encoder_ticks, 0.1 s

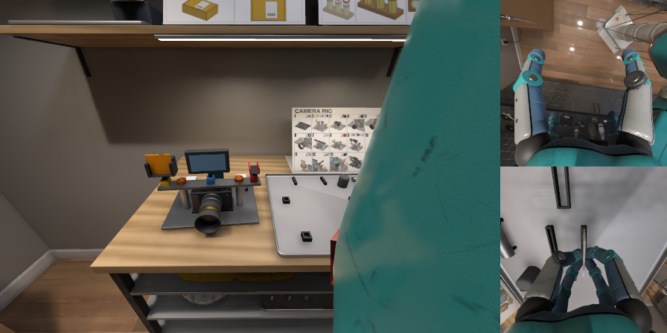R joints -48 40 42 93 61 -81 -123, 4 -684 62, 1 0 -100, 17 99 0, 6, tips 0 -9 124, 11 0 124, 0 11 124, -10 0 124. L joints 157 90 -122 91 -53 115 -63, 323 424 627, 0 0 -100, 0 -100 0, 126, tips 0 73 123, 73 0 123, 0 -73 123, -73 0 123. Torso joints 664. Base. Head -55 28. Camera 127 -75 387, 51 -72 -47, -82 -57 0
1506,2501,2525,3104,2739,1126,645,6,0,-9,124,11,0,124,0,11,124,-10,0,124,3831,3072,662,3083,1450,3361,1334,126,0,73,123,73,0,123,0,-73,123,-73,0,123,664,0,0,2048,1422,2368

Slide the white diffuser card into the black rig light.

1506,2501,2525,3104,2739,1126,645,0,0,-3,120,4,0,119,0,2,119,-1,0,119,3831,3072,662,3083,1450,3361,1334,126,0,73,123,73,0,123,0,-73,123,-73,0,123,664,0,0,2048,1422,2368
